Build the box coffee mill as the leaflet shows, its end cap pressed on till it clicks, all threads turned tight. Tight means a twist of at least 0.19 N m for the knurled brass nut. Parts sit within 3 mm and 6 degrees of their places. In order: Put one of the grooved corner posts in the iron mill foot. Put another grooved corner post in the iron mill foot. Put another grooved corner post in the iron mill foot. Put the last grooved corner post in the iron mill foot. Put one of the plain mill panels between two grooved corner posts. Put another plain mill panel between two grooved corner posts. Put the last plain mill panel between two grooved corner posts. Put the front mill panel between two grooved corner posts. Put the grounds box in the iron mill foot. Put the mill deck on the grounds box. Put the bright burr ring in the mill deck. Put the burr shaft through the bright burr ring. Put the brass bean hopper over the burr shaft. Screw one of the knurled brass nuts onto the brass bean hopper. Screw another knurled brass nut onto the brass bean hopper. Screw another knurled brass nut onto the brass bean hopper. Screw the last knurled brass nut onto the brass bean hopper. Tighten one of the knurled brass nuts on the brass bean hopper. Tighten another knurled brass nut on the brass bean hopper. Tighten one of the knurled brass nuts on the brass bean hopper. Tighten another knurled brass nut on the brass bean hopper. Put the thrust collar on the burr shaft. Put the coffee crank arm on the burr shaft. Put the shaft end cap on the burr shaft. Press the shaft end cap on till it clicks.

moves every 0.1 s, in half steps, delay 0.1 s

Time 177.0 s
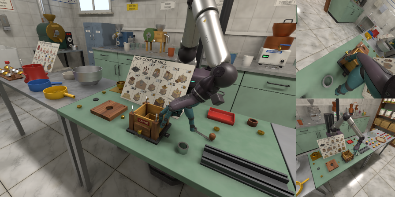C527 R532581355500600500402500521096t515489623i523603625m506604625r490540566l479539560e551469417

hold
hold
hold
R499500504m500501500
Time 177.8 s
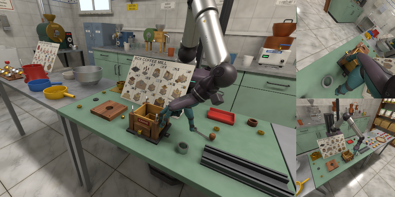C527 R532581356500600500402500521096t515489623i523603625m506604625r490540566l479539560e551469417

R508498496m500502500
R515498492
R517498493
Rm500499500
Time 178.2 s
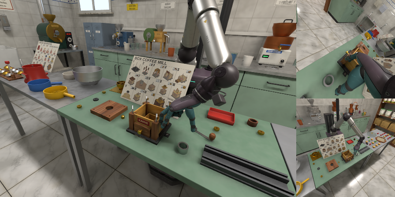C527 R533581354500600500402500521096t515489623i523603625m506606625r490540566l479539560e552470417

hold
R499498502
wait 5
R499472502
R499446502
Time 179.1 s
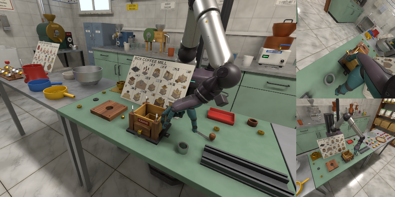C527 R534581354500600500402500521096t515490623i523603625m506605625r490540566l479539560e552469417

R499428502
R499434504
R499456502
R499478502
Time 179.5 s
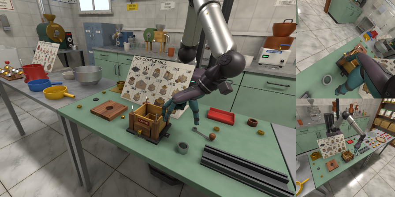C527 R534570354500600500402500521096t515490623i523603625m506605625r490540566l479539560e553464422

hold
hold
hold
B497504500
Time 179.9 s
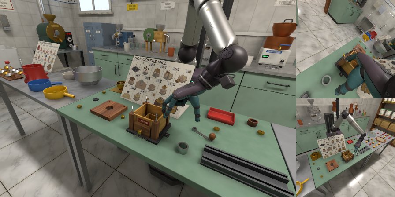C527 R534568354500600500402500521096t515490623i523603625m506605625r490540566l479539560e553464422

B490514500
B481527500
R507496504499500502500 B475536499
B474538499
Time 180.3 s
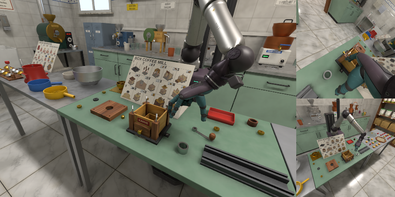C527 R545568355501600500402501521096t515490623i523603625m506605625r490540566l479539560e564464424

B479530500
B488516500
hold
hold
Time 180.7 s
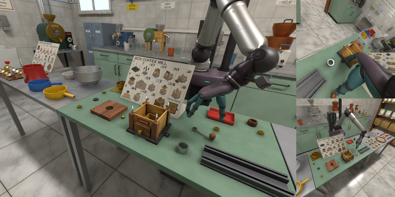C527 R556568357500600500402500521096t515490623i523603625m506605625r490540566l479539560e574464424

hold
hold
hold
hold
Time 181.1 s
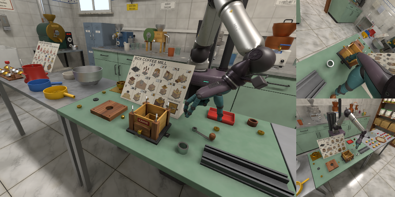C527 R555568356500600500402500521096t515490623i523603625m506605625r490540566l479539560e574464424

hold
R476496515500502500500t500503501i500499500m500497500
R451492528500504500500t500516501i500490500m500487500
R417492549500506500500
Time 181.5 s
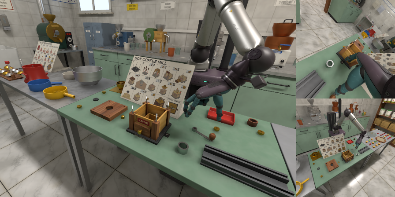C527 R552568358500600500402500522092t515493624i523599626m506601625r490540566l479539560e573463426

R394496563500508500500m500488500
R376498572500510500500
R369502576500512500500i501496500e456484539
R369504576500512500500e453488535
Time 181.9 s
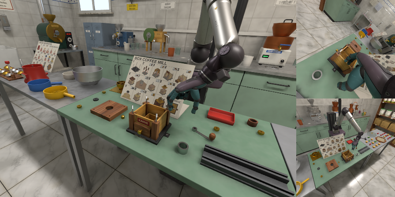C527 R532567369500600500404500527070t515505624i523592625m506589625r490540566l479539560e567459432

R368506578500512500500
R368508578500512500500
R369510576500512500500
R369514576500512500500
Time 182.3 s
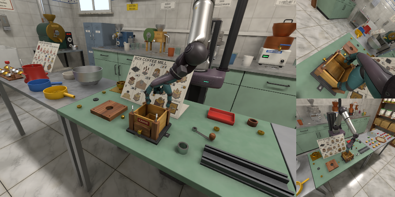C527 R509569382500600500406500534068t515505624i524589626m506589625r490540566l479539560e560458437

R369516576499512502500e449512515
R369520576499512502500e443516513
R369522576499512502500
R371528574500512500500
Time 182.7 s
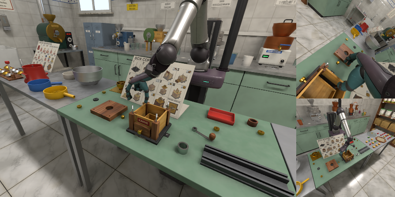C527 R486573395500600500409500541068t515505624i524589626m506589625r490540566l479539560e550461440

R374536573500512500500
R382550567500512500500
R395560559499512502500e430554495
R428566540499510502500
